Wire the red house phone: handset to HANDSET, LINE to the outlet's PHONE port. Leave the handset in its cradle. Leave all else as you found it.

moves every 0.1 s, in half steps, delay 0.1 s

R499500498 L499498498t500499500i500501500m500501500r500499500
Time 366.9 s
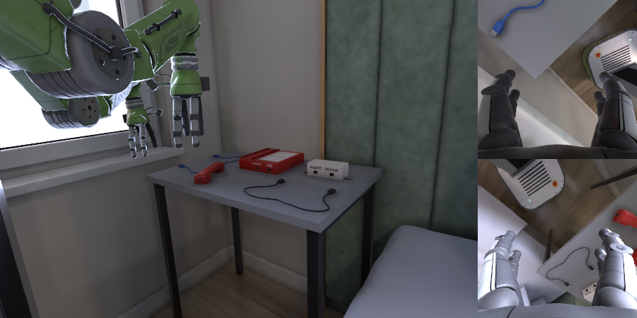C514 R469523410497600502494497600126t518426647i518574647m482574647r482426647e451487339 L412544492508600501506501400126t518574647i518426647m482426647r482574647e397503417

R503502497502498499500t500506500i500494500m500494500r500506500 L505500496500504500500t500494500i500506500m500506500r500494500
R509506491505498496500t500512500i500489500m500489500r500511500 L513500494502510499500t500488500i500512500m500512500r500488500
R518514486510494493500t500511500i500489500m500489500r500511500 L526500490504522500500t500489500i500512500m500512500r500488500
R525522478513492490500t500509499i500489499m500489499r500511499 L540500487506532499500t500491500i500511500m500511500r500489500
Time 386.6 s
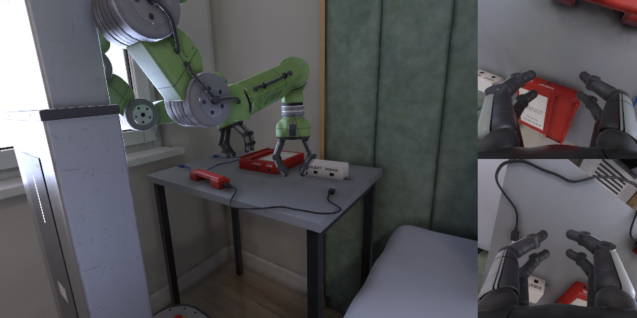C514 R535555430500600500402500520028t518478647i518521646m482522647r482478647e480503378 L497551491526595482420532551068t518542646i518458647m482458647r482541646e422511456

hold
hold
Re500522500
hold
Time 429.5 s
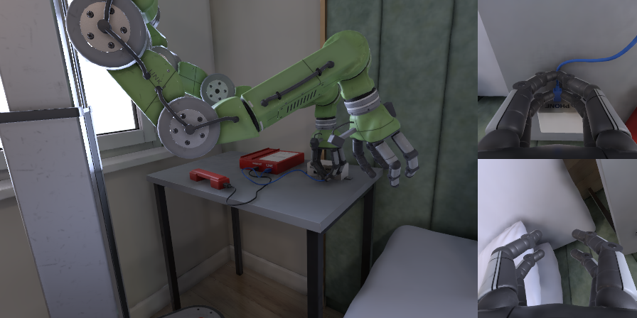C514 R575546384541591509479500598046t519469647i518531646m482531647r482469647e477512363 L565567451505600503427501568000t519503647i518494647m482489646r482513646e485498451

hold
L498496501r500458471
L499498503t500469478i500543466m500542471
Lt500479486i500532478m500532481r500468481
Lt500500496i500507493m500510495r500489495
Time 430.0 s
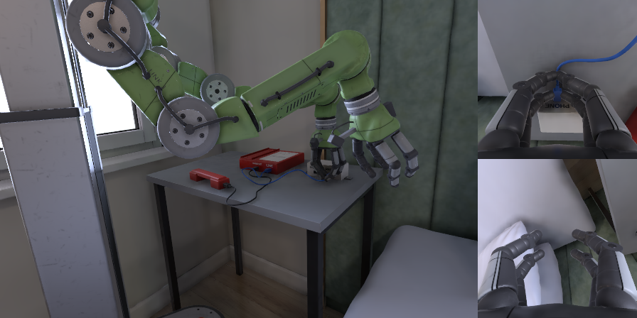C514 R575545383541591509479500598046t519469647i518531646m482531647r482469647e477512363 L565567451505600503427501568000t519503647i518494647m482489646r482513646e485498451

Lt500515500i500488499m500493500r500506500
Lt500518501i500485500m500491501r500508501
Lt500518502i500482502m500490501r500508501
L498498501t500507500i500491501m500494500
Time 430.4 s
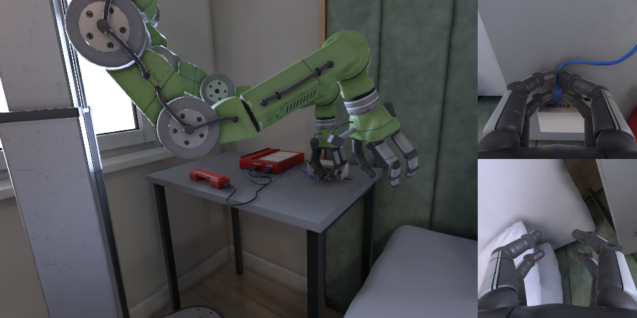C514 R575545383541591509479500598046t519469647i518531646m482531647r482469647e477512363 L565567452505600504427501568004t519511645i518491645m482486646r482515646e485498451

Lt500500499i500498500m500498500r500502500
L497496499t500497500m500501500
L496486498r500499500
L493474497t500504500i500496500m500496500r500504500
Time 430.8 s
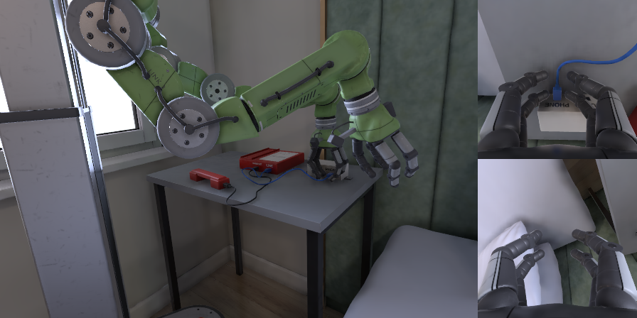C514 R575545383541591509479500598046t519469647i518531646m482531647r482469647e477512363 L565567452505600504427501568027t519521646i518479646m482479647r482521647e485498451

L492456495t500510500i500491500m500490500r500509500
L490438495t500515500i500485500m500485500r500515500e495494499
L482424494499496498500t500517500i500483500m500483500r500517500e487498498
Re503500501 L467420496498490497500i500487500m500487500r500513500e472498500
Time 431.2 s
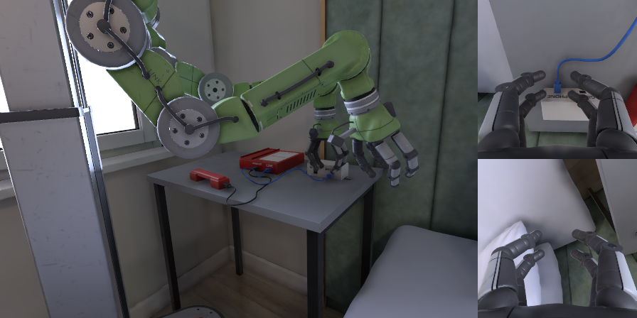C514 R575545383541591509479500598046t519469647i518531646m482531647r482469647e477513363 L564558451505600504427501568042t519530647i518471646m482471647r482529647e483497451

L444428504497478490500i500492500
L418444512495464484500
L399462519493454481500
L391472521492450479500
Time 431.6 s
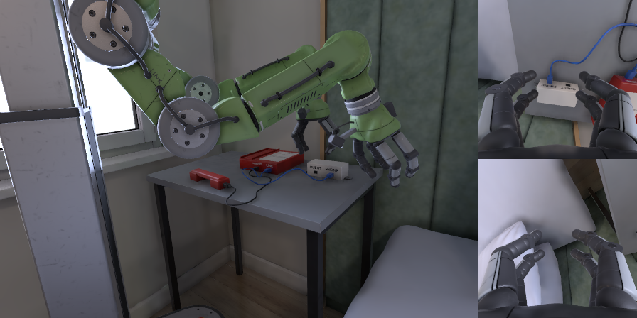C514 R575546383541591509479500598046t519469647i518531646m482531647r482469647e477513363 L554544451513599503418509556067t519541647i518459647m482459647r482541647e471499451

L389482521490450480500
L389486521491450485500
L388494519490448492500
L388500516495446499500
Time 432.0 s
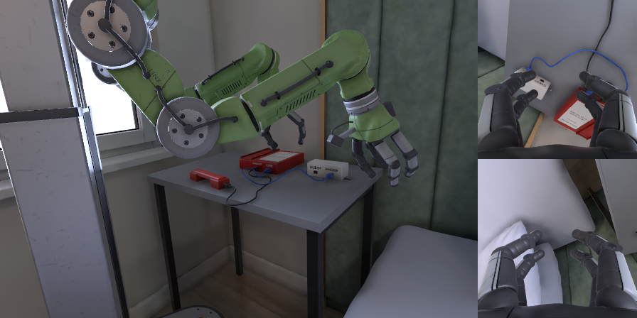C514 R575545383541591509479500598046t519469647i518531646m482531647r482469647e477513363 L532539455527596503406525524067t519542647i518458646m482458647r482541647e443505452

L390508515497446507500
L391512513501446513500
L391520510503446520500e437484503
L391524510503446524500e451490504
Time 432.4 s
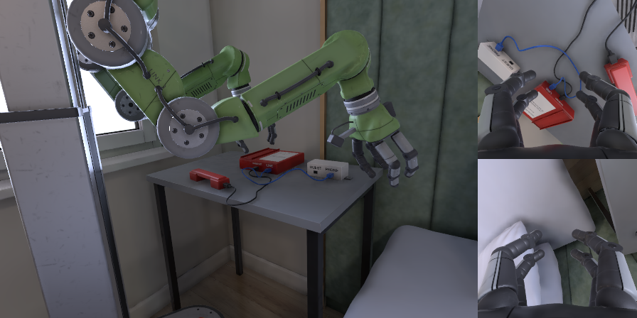C514 R575545383541591509479500598046t519469647i518531646m482531647r482469647e477513363 L512540458524597509403525491067t519542647i518458646m482458647r482541647e422502452

Re500502500 L396528509505448527500e463488504
Re500504500 L402530508507450531500e473482505
Re500506500 L415528507510458529500e480478505
L429522506510464524500
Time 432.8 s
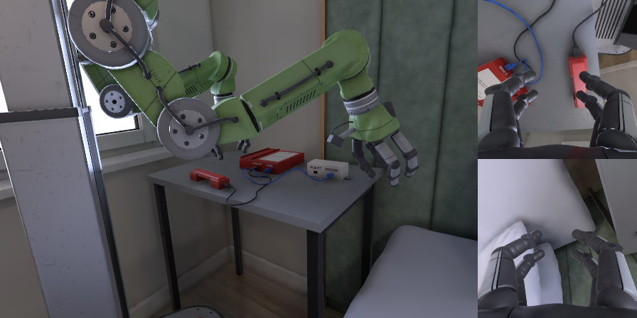C514 R575545383541591509479500598046t519469647i518531646m482531647r482469647e477513363 L488545461500598518412508453067t519542647i518458646m482458647r482541647e413500453

L447516504509474518500
L464512503507482512500
L482506501
L493502500
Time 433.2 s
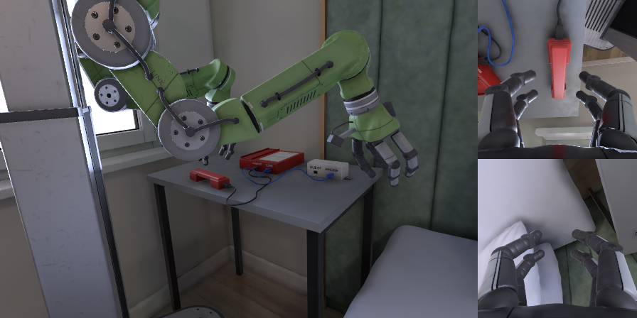C514 R575545383541591509479500598046t519469647i518531646m482531647r482469647e477513363 L476549462483596522423501437067t519542647i518458646m482458647r482541647e410495454

hold
hold
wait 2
L500510500t500495500i500505500m500505500r500495500
L502524499
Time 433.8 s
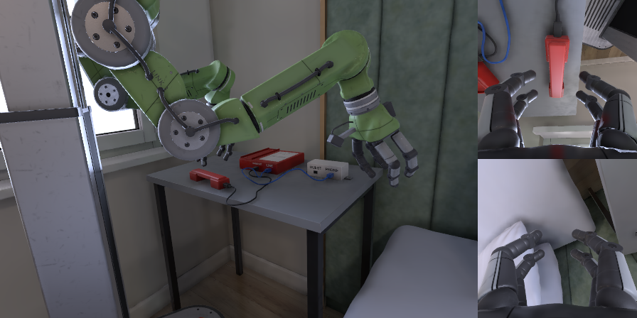C514 R575545383541591509479500598046t519469647i518531646m482531647r482469647e477513363 L475549462482596522423501436067t519542647i518458646m482458647r482541647e410495454

L502538499t500495500i500505500m500505500
L500548500t500493499i500510499m500510499r500490499
L500552500500500500500t500499500i500501500m500501500r500499500
Re500494500 L502552499e502530499
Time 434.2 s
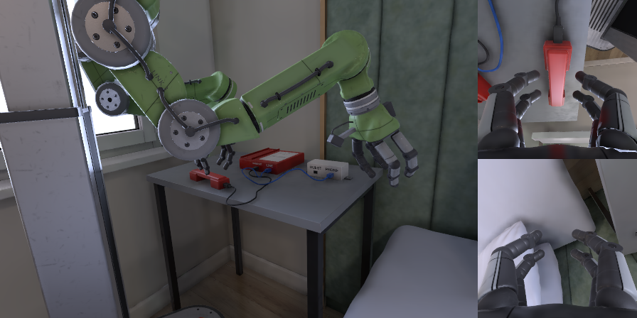C514 R575545383541591509479500598046t519469647i518531646m482531647r482469647e477513363 L476556462482596522423500436055t519535646i518464646m482464647r482536647e410499454

L502542499m500497500
L502530499
L499516498
hold
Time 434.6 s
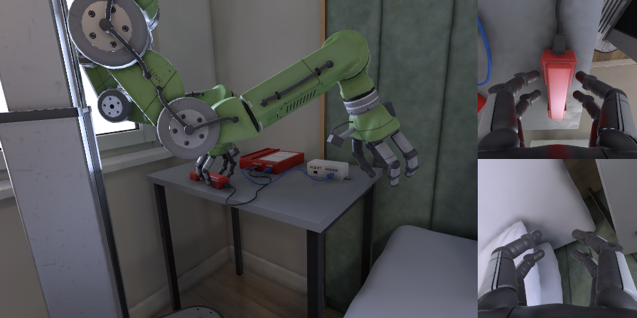C514 R575545383541591509479500598046t519469647i518531646m482531647r482469647e477513363 L476566462481596522423500436056t519536647i518464646m482464646r482536647e411503454

hold
Lt500497500i500503500m500503500r500497500
Lt500495500i500505500m500505500r500495500
Lr500495500
Lt500495500i500505500m500505500r500495500
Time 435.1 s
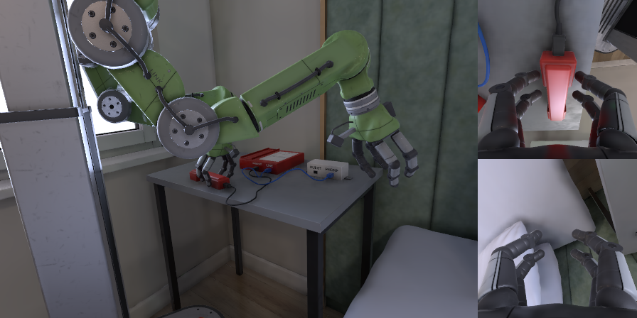C514 R575545383541591509479500598046t519469647i518531646m482531647r482469647e477513363 L476566462482596522423500436052t519533647i518466647m482466646r482534647e411503454

Lt500495500i500505500m500505500r500494500
Lt500495500i500505500m500505500r500494500
Lt500501500i500501500m500505500r500494500
Lt500501500i500499500m500505500r500494500
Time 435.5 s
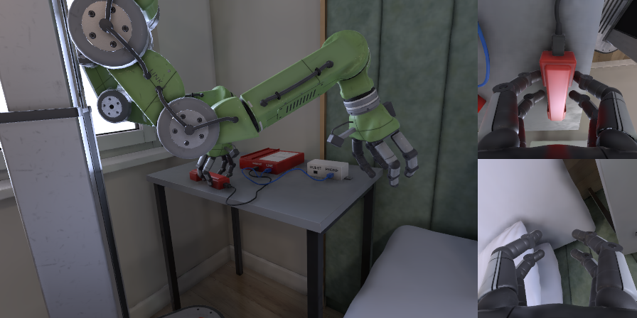C514 R575545383541591509479500598046t519469647i518531646m482531647r482469647e477513363 L476566462482596522423500436044t519529647i518470647m482472646r482528647e411503454

Lm500505500r500494500
Lm500505500r500494500
Lt500498500i500502500m500501500r500498499
Lt500486496i500519495m500518494r500481493
Lt500474491i500536486m500534484r500465483
